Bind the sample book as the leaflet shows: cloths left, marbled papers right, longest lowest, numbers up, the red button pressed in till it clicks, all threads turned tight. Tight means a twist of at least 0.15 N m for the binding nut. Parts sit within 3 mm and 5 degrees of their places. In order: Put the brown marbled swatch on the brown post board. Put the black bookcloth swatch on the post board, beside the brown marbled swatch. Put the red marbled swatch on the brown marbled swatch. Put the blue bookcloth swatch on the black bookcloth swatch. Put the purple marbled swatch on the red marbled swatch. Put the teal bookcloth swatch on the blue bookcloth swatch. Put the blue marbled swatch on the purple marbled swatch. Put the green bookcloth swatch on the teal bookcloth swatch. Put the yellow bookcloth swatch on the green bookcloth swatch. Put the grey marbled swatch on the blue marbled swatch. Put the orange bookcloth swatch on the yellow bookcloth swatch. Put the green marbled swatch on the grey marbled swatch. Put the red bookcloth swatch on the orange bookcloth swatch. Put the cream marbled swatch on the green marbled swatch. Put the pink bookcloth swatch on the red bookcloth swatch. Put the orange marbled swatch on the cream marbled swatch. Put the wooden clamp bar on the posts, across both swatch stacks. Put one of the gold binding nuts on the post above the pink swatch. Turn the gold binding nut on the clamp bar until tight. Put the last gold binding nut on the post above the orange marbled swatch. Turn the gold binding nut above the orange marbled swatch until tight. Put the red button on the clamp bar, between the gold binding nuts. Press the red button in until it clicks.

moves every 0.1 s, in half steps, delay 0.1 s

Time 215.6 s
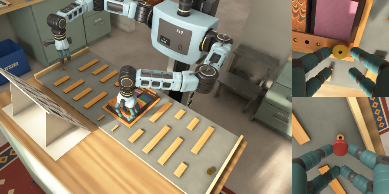C546 R405697508500600500456500590018t518483631i519517631m481506627r481494627e445640574 L496701416500600500592500462027t519522631i519478631m481478631r481521631e573647421

hold
hold
hold
L501498502500506500500t500496500i500506500m500505500r500495500
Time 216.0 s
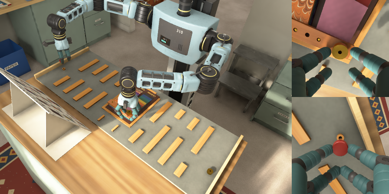C546 R404697508500600500456500590018t518483631i519517631m481506627r481494627e445640574 L497701416500600500597500475027t519522631i519478631m481478631r481521631e574647420

L501498502500512500500
L499498503500516500500t500496500i500506500r500495500
L499498503500518500500t500496500i500500499m500504500r500496500
L499498503500520500500t500498500i500506498m500504499r500496499
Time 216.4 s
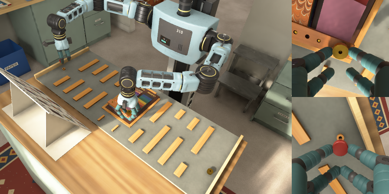C546 R404697508500600500456500590018t518483631i519517631m481506627r481494627e445640574 L496701416500600500595500469021t519519631i519481632m481483631r481517631e573647421

L499500503500528500500t500494497i500513495m500509496r500491496
L493500504500564500500t500490496i500519493m500514494r500486494
L488500510500604500500
L487498516498636501500t499490497i500518493r500492497
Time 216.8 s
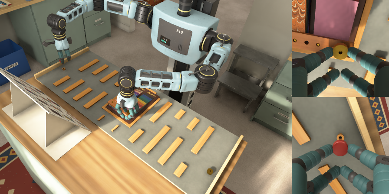C546 R404697508500600500456500590018t518483631i519517631m481506627r481494627e445640574 L495701417500600500585500447018t519517630i519483631m481493627r481507627e572647421

L489498519499648503500
L494498523501652502500
L498498525500652500500
L503498527500652500500
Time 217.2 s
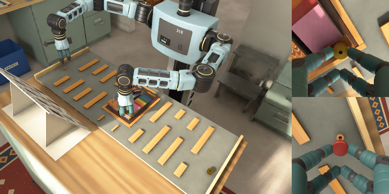C546 R405697508500600500456500590018t518483631i519517631m481506627r481494627e445640574 L493701420500600500517500402017t518517630i519484631m481494627r481506627e570647422

L509498525498652501500
L515498523500652500500
L519498521500652500500
L523498516500650500500
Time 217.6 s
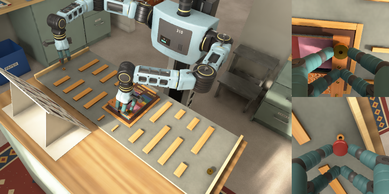C546 R405697508500600500456500590018t518483631i519517631m481506627r481494627e445640574 L494701424500600500435500424017t518517630i519484631m481494627r481506627e571647422

L527498511500650500500
L529498507500652500500
L530498502500652500500
L528498496500652500500
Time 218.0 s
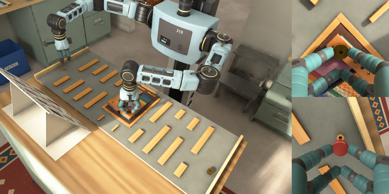C546 R404697508500600500456500590018t518483631i519517631m481506627r481494627e445640574 L498701426500600500400500501017t518517631i519484631m481494627r481506627e574647420

L527498490500652500500
L523498485500652500500
L520498482500652500500
L515498478500652500500
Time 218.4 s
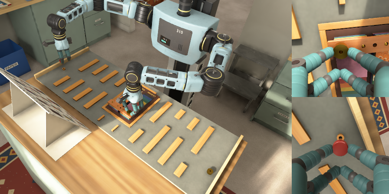C546 R405697508500600500456500590018t518483631i519517631m481506627r481494627e445640574 L502701424500600500437500578017t518517631i519484631m481494627r481506627e578647418

L511498476500652500500
L504498476500652500500
L499498477500652500500
L493498478498652501500
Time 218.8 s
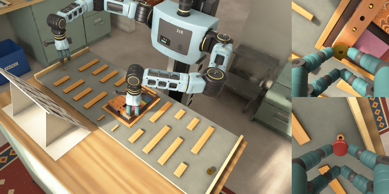C546 R404697508500600500456500590018t518483631i519517631m481506627r481494627e445640574 L503701420500600500520500598017t518517630i519484631m481494627r481506627e580647418

L490498481498652501500t501490496i499517493
L484498487498652501500i499517493
L482498490500644500500i499517493
L486498497500602500500i499517494
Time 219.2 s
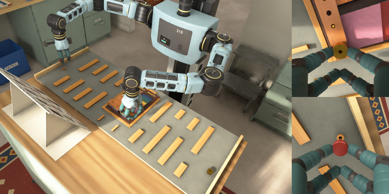C546 R404697508500600500456500590018t518483631i519517631m481506627r481494627e445640574 L500701416500600500588500547017t519516630i519483631m481494627r481506627e578647419

L493498500500556500500i499518493
Lt499491497i499518493
Li499518493
Li499518493
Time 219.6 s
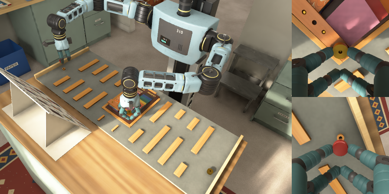C546 R405697508500600500456500590018t518483631i519517631m481506627r481494627e445640574 L499701416500600500599500515017t519516630i519483631m481494627r481506627e575647420

Li499518493
L504496502500496500500t500495499i499509497m500503499r500497499
L506494501500488500500t501500500i500499500m500501500r500501500
L511492502500460500500t500502500i500498500m500498500r500502500
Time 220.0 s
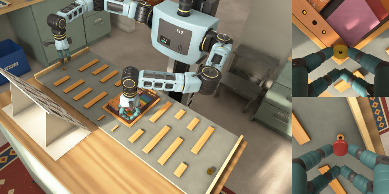C546 R404697508500600500456500590018t518483631i519517631m481506627r481494627e445640574 L499701416500600500599500516018t518517631i519483631m481493627r481506628e575647420

L518492505501420502500t500504500i500496500m500496500r500504500
L523496509500384500500i500497500m500496500r500504500
L523498513500366500500r500503500
L518500517500360500500t500500499i500498500m500494501r500506501e513496494
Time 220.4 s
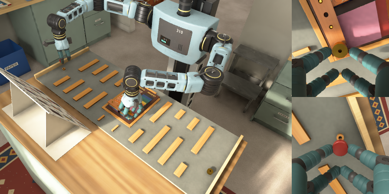C546 R405697508500600500456500590018t518483631i519517631m481506627r481494627e445640574 L501700417500600500581500558026t519521631i519479632m481490628r481510628e577647419

L513500520500358500500t500501500m500492502r500508502e509494496
L510498522500356500500m500492502r500508502
L506498524500356500500i500500499m500493502r500507502
L502498525500356500500
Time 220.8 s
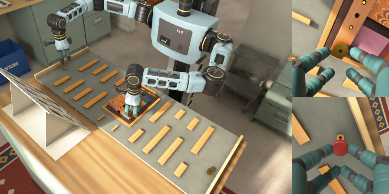C546 R404697508500600500456500590018t518483631i519517631m481506627r481494627e445640574 L503700420500600500512500599028t519522631i519477632m481482629r481518630e580646418

L496500524501356502500m500497501r500503501
L491500523501356502500
L486500519500356500500
L484498515500356500500
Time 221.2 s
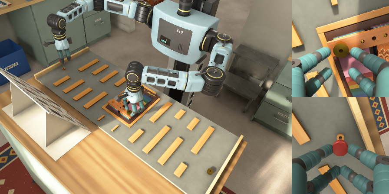C546 R405697508500600500456500590018t518483631i519517631m481506627r481494627e445640574 L502700424500600500435500576028t519522631i519478631m481479630r481521631e579646418

L481498510500356500500
L480498506500356500500
L479500502500358500500
L481500496500358500500
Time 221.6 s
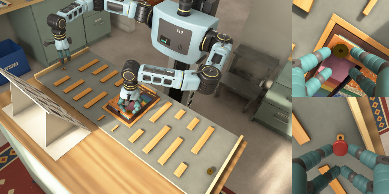C546 R405697508500600500456500590018t518483631i519517631m481506627r481494627e445640574 L498700426500600500400500503028t519522631i519478631m481478631r481521631e575647420

L480500492500358500500
L482498488500356500500
L485498484500356500500
L491498479498356501500
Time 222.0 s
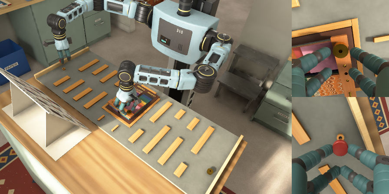C546 R404697508500600500456500590018t518483631i519517631m481506627r481494627e445640574 L494700424500600500431501428028t519522631i519478631m481478631r481521631e571647421

L496498479498358501500
L502498477500358500500
L505498478500356500500
L509500477500356500500e503496498
